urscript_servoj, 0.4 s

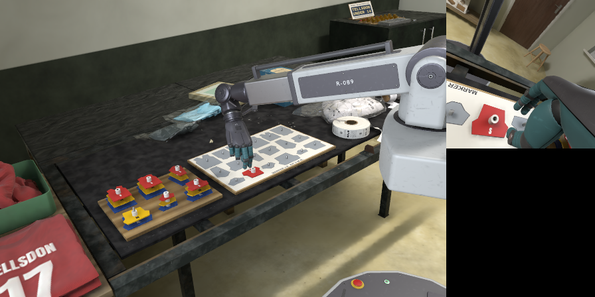R joints 9 77 137 24 -105 -138, 559 -16 65, 0 0 -100, -64 76 0, 31, tips 15 24 122, 24 68 123, 6 71 123, -9 31 76, -18 31 68. Torso joints 649. Base. Camera 84 985 662, 43 -79 -44, -89 -45 -8
servoj([0.1515, 1.3359, 0.137, 0.4193, -1.8292, -2.4158])
rq_move(171)
set_thumb([0.015, 0.024, 0.122])
set_index([0.024, 0.068, 0.123])
set_middle([0.006, 0.071, 0.123])
set_ring([-0.009, 0.031, 0.076])
set_little([-0.018, 0.031, 0.068])
set_torso([0.649])
set_base([0.000, 0.000, 0.0000])

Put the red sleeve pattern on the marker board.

servoj([0.0256, 1.3880, 0.159, 0.5913, -1.6693, -2.0163])
rq_move(181)
set_thumb([0.015, 0.027, 0.122])
set_index([0.023, 0.068, 0.123])
set_middle([0.006, 0.069, 0.122])
set_ring([-0.009, 0.031, 0.077])
set_little([-0.018, 0.032, 0.070])
set_base([0.000, 0.000, 0.0004])
